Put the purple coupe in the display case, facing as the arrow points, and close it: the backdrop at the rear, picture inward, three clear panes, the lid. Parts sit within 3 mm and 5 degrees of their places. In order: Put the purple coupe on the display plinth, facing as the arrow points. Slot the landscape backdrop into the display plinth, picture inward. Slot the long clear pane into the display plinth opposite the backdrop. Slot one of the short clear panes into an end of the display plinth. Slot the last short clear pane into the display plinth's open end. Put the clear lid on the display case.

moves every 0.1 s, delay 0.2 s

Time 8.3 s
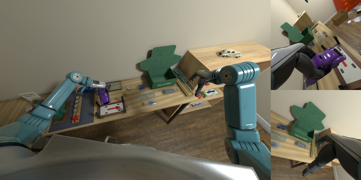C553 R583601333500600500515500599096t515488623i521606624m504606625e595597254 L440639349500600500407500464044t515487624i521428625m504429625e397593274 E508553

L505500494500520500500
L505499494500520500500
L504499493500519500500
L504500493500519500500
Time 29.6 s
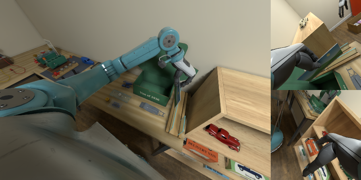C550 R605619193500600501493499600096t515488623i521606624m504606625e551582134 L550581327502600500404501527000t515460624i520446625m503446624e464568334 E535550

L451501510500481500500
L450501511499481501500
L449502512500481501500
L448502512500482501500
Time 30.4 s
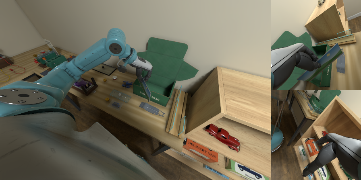C550 R605619193500600501493499600096t515488623i521606624m504606625e551582134 L506582337501600501404501471000t515460624i520446625m504446624e418566329 E535550

L454501513500485501500
L462500511500488501500e468412468
L465500511500490501500e482423468
L458500515500488500500
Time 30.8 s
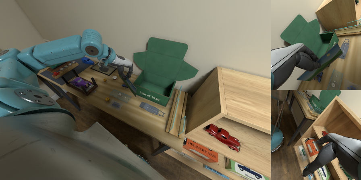C550 R605619193500600501493499600096t515488623i521606624m504606625e551582134 L485583343501600501415501447000t515460624i520446625m504446624e393542317 E535550

L450501518500486500500
L447501520501486500500
L448501520501488501500
L449502521500489501500
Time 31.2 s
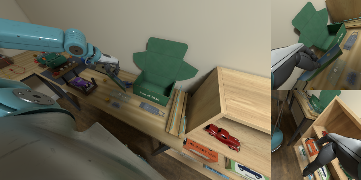C550 R605619193500600501493499600096t515488623i521606624m504606625e551582134 L467584349500600500426500433000t515460624i520446625m504446624e387513302 E535550

L449502523500490500500
L450502525500492501500
L451502526500494501500
L452502526500496501500
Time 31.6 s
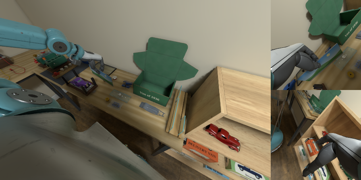C550 R605619193500600501493499600096t515488623i521606624m504606625e550582134 L445584358500600501438501421000t515460624i520446625m504446624e385506291 E535550

L453502527500497501500
L453502527500497501500
L453503527501496501500
L453504527501496501500
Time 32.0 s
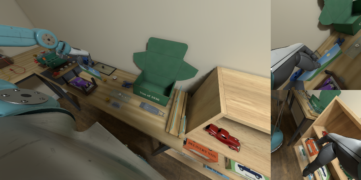C550 R605619193500600501493499600096t515488623i521606624m504606625e551582134 L424585370499600500444500417000t515460624i520446625m504446624e381512289 E535550

L457506525500497501500
L470510518500498501500
L484513509
L493510503
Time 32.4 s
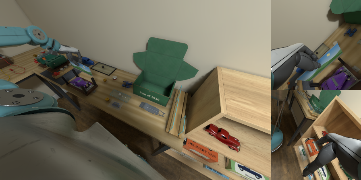C550 R605619193500600501493499600096t515488623i521606624m504606625e551582134 L404587381499600501448500414000t515460624i520446625m504446624e380521293 E535550

L498505501501499500500
L500502501
hold
hold
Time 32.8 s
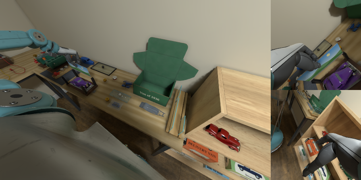C550 R605619193500600501493499600096t515488623i521606624m504606625e551582134 L400591384499600501449500414000t515460624i520446625m504446624e380524296 E535550

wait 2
L500501500
L500503501
L500506501
L500508500
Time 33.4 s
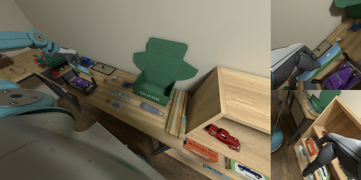C550 R605619193500600501493499600096t515488623i521606624m504606625e551582134 L400592384499600501450501414000t515460624i520446625m504446624e380524296 E535550

L500507500
L501506500
L501504500
L501503499499501499500
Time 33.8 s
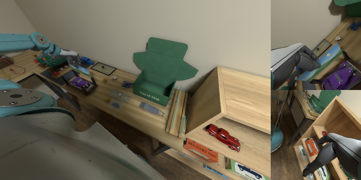C550 R605619193500600501493499600096t515488623i521606624m504606625e551582134 L400594384499600501450501414000t515460624i520446625m504446624e380525296 E535550

L500503500498501498500
L499504501499500497500
L498504501
hold
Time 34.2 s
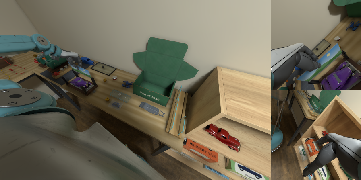C550 R605619193500600501493499600096t515488623i521606624m504606625e551582134 L400596384500600500449500414000t515460624i520446625m504446624e381526297 E535550

L499501500
hold
hold
hold
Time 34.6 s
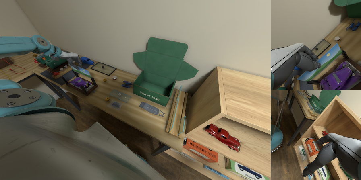C550 R605619193500600501493499600096t515488623i521606624m504606625e551582134 L400597385502600500449501414000t515460624i520446625m504446624e380527297 E535550

L500505500499500500500
L500512500
L500521500
L500526500500500501500
L500526500
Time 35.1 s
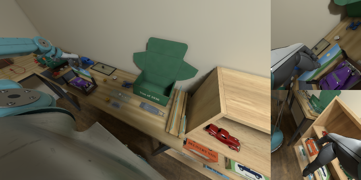C550 R605619193500600501493499600096t515488623i521606624m504606625e551582134 L400600385502600499449500414000t515460624i520446625m504446624e381528298 E535550

L500523500
L500517500
L500510500
L500504500
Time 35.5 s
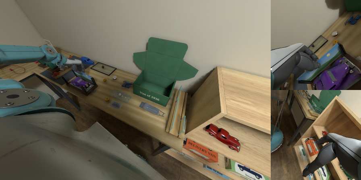C550 R605619193500600501493499600096t515488623i521606624m504606625e551582134 L399611385501600499449500414000t515460624i520446625m504446624e382532301 E535550

L500501500
Lt500498499i502503499m501503500
Lt500497498i502505498m502504500
Li501505498m501504500
Lt500498499i499501499m500500499
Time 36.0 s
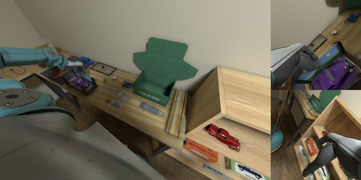C550 R605619193500600501493499600096t515488623i521606624m504606625e551582134 L400613385501600499449500414000t515460624i520446625m504446624e382533302 E535550

Lt500499500i498499500m499498499
L500496499t500499500i499498500m499497499
L500489500t500501500i499497501m499497500
L500480500t500502500i499497500m499497500
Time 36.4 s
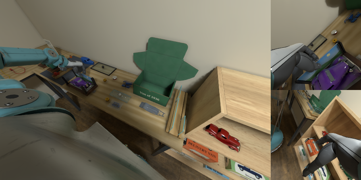C550 R605619193500600501493499600096t515488623i521606624m504606625e551582134 L400613385501600499449500414001t515462624i521446625m504446624e382533302 E535550

L503474499500501500500t500506500i499494500m500494500
L517476492500507500500t500506500i500494500m500495501
L532481485500514500500
L541489480500517500500i501498500m500498501
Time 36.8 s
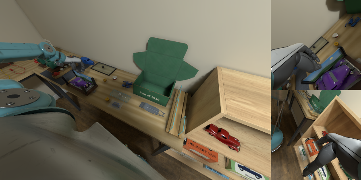C550 R605619193500600501493499600096t515488623i521606624m504606625e551582134 L401604384501600499448500415009t515465624i520441625m503441624e381530300 E535550

L544496479500518499500i501499500
L545500478500519499500
L547500478500520499500
L548500477500520500500
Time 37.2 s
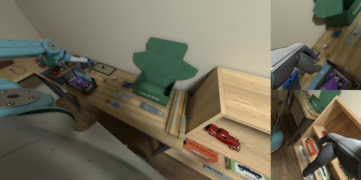C550 R605619193500600501493499600096t515488623i521606624m504606625e551582134 L418601375501600499428500431015t515468624i521438625m504438625e380527297 E535550

L548500477500519500500
L549500477500519500500
L550500476499519500500
L550500476499518499500
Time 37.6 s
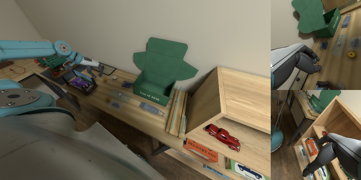C550 R605619193500600501493499600096t515488623i521606624m504606625e551582134 L439600365500600500411500454016t515468624i521438625m504438625e381528299 E535550

L550500477500517499500
L550500477500517500500
L550500476500517500500
L550500476500516499500
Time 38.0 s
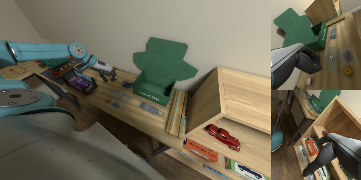C550 R605619193500600500493499600096t515488623i521606624m504606625e551582134 L460600355500600499402500480016t515468624i521438625m504438625e384532306 E535550

L550500476500516499500
L550500476500515500500
L550500476500514500500
L550500476500513499500
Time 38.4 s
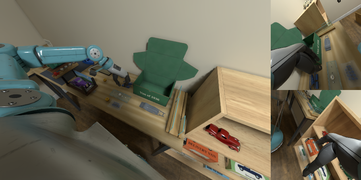C550 R605619193500600500493500600096t515488623i521606624m504606625e551582134 L482601344500600499400500504016t515468624i521438625m504438625e392541317 E535550

L550500476500512499500e539520526
L550500476500510500500
L550500476500509500500
L550500476500508499500
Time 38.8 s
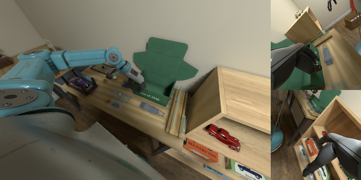C550 R605619193500600500493500600096t515488623i521606624m504606625e551581134 L503600334500600499403500523016t515468624i521438625m504438625e408552328 E535550

L549500476500508499500
L549500476500507500500
L550499476500507500500
L550500476500507499500
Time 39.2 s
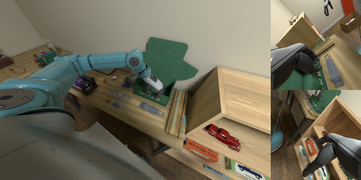C550 R605619193500600500493500600096t515488623i521606624m504606625e551581134 L525600323500600499406500534016t515468624i521438625m504438625e429559336 E535550

L549501477500507499500e553503500
L545506478500506499500e548503496
L539513481501505499500
L524518488501504499500
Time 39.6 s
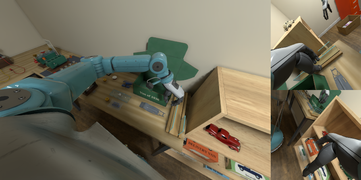C550 R605619193500600500493500600096t515488623i521606624m504606625e551581134 L546601313500600499410500544016t515468624i521438625m504438625e453562338 E535550

L510518495
L502512499
L501506500
hold
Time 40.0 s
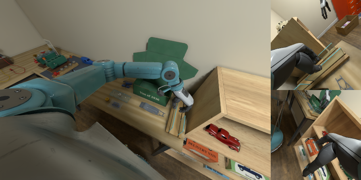C550 R605619193500600500493500600096t515488623i521606624m504606625e551581134 L555608308500600500412501548016t515468624i521438625m504438625e465566335 E535550

L500501500
hold
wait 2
L500508500
L499515499499501500500
